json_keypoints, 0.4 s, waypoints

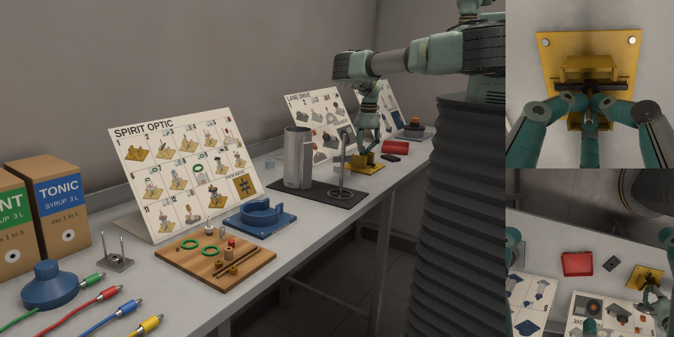R 394 -382 371, 0 0 -100, 0 100 0, 142, tips 0 -82 147, 71 41 147, -71 41 147. L 517 -15 70, 1 2 -100, -72 -69 -2, 3, tips 0 9 145, 8 -5 146, -8 -5 146. Base. Camera -372 1109 458, 78 -54 -32, -57 -82 -1
{"right": {"points": [394.2, -382.6, 491.2, 394.0, -463.3, 370.9, 394.1, -301.2, 371.4], "thumb": [0.0, -81.8, 146.7], "index": [70.7, 40.8, 146.7], "middle": [-70.7, 40.8, 146.7]}, "left": {"points": [516.5, -17.7, 189.8, 508.8, -23.4, 69.6, 525.6, -7.5, 70.0], "thumb": [0.0, 9.3, 145.4], "index": [8.2, -5.0, 145.9], "middle": [-8.4, -4.9, 146.0]}, "base": [0.0, 0.0, 0.000]}

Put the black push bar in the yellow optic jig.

{"right": {"points": [393.8, -382.6, 491.3, 393.7, -463.4, 371.1, 393.8, -301.3, 371.5]}, "left": {"points": [516.2, -17.6, 196.3, 509.7, -22.4, 76.2, 524.2, -8.6, 76.5], "thumb": [0.0, 2.5, 141.8], "index": [-2.5, 0.9, 139.4], "middle": [2.2, 0.7, 140.1]}}
